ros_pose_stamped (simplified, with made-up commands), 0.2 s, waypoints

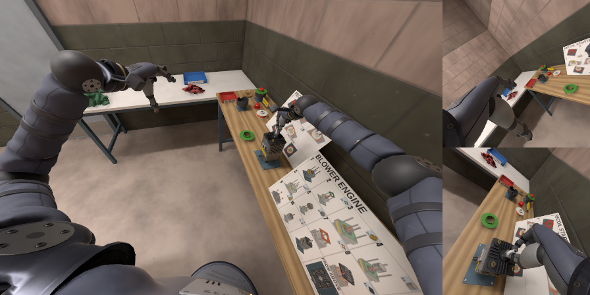R 756 -95 1087, 3 0 -100, 97 25 2, 0, tips 16 38 125, 16 58 126, 6 45 63, -10 43 56, -22 42 51. L 519 329 1325, 47 -4 -88, -88 8 -47, 96, tips 15 13 123, 24 -106 124, 6 -106 126, -10 -40 66, -22 -39 60. Base. Camera 127 22 1554, 66 19 -72, 27 -96 0
right_pose: {position: {x: 0.7563, y: -0.0951, z: 1.0873}, orientation: {x: 0.612, y: 0.791, z: 0.007, w: 0.010}}
right_gripper: {position: 0.0000}
right_thumb: {thumb_x: 0.0162, thumb_y: 0.0378, thumb_z: 0.1247}
right_index: {index_x: 0.0161, index_y: 0.0576, index_z: 0.1256}
right_middle: {middle_x: 0.0063, middle_y: 0.0454, middle_z: 0.0626}
right_ring: {ring_x: -0.0099, ring_y: 0.0433, ring_z: 0.0558}
right_little: {little_x: -0.0218, little_y: 0.0420, little_z: 0.0506}
left_pose: {position: {x: 0.5187, y: 0.3291, z: 1.3253}, orientation: {x: -0.655, y: 0.716, z: -0.179, w: 0.161}}
left_gripper: {position: 0.0960}
left_thumb: {thumb_x: 0.0148, thumb_y: 0.0127, thumb_z: 0.1228}
left_index: {index_x: 0.0239, index_y: -0.1060, index_z: 0.1242}
left_middle: {middle_x: 0.0064, middle_y: -0.1059, middle_z: 0.1257}
left_ring: {ring_x: -0.0097, ring_y: -0.0402, ring_z: 0.0661}
left_little: {little_x: -0.0216, little_y: -0.0390, little_z: 0.0596}
base: {forward: 0.0000, left: 0.0000, turn_left: 0.000}

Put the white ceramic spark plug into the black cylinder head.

right_pose: {position: {x: 0.7565, y: -0.0949, z: 1.0831}, orientation: {x: 0.612, y: 0.791, z: 0.007, w: 0.010}}
right_thumb: {thumb_x: 0.0181, thumb_y: 0.0499, thumb_z: 0.1207}
right_index: {index_x: 0.0180, index_y: 0.0455, index_z: 0.1214}
right_middle: {middle_x: 0.0062, middle_y: 0.0453, middle_z: 0.0632}
right_ring: {ring_x: -0.0101, ring_y: 0.0436, ring_z: 0.0556}
right_little: {little_x: -0.0214, little_y: 0.0420, little_z: 0.0506}
left_pose: {position: {x: 0.5187, y: 0.3294, z: 1.3253}, orientation: {x: -0.655, y: 0.716, z: -0.179, w: 0.161}}
left_thumb: {thumb_x: 0.0148, thumb_y: 0.0128, thumb_z: 0.1231}
left_index: {index_x: 0.0238, index_y: -0.1063, index_z: 0.1242}
left_middle: {middle_x: 0.0064, middle_y: -0.1057, middle_z: 0.1256}
left_ring: {ring_x: -0.0098, ring_y: -0.0403, ring_z: 0.0654}
left_little: {little_x: -0.0206, little_y: -0.0391, little_z: 0.0591}
